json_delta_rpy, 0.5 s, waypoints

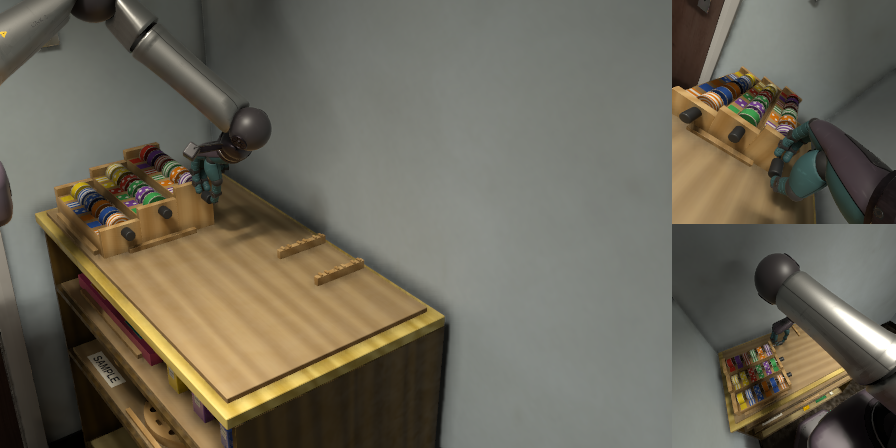R 548 69 114, 0 23 -97, 1 97 23, 25, tips 12 20 125, 24 61 126, 6 60 126, -10 42 56, -21 39 54. Base. Camera -114 -1224 784, 54 70 -46, 79 -61 0

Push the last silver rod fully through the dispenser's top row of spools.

{"arm": {"position": {"x": 0.8, "y": 18.6, "z": 7.9}, "rotation": {"roll": 20.0, "pitch": -0.3, "yaw": 0.0}, "grip": 0.35, "thumb": {"thumb_x": 2.9, "thumb_y": -0.6, "thumb_z": -0.3}, "index": {"index_x": -1.0, "index_y": 12.5, "index_z": 0.1}, "middle": {"middle_x": 0.0, "middle_y": 13.2, "middle_z": 0.0}, "ring": {"ring_x": -0.4, "ring_y": -1.2, "ring_z": 7.0}, "little": {"little_x": 0.3, "little_y": 0.4, "little_z": 4.5}}, "base": {"forward": -0.1, "left": -0.5, "turn_left": 0.0}}
